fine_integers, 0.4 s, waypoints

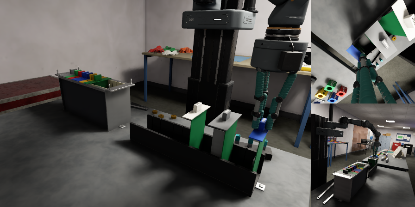R 550 410 189, 0 0 -100, 0 -100 0, 20. Base. Camera 1069 476 408, -74 -57 -36, -62 79 2
54983,41045,18919,31391,-27,-26,1959,0,0,0

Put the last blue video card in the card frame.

55052,41026,33837,31409,-45,-30,0,-2,-2,2
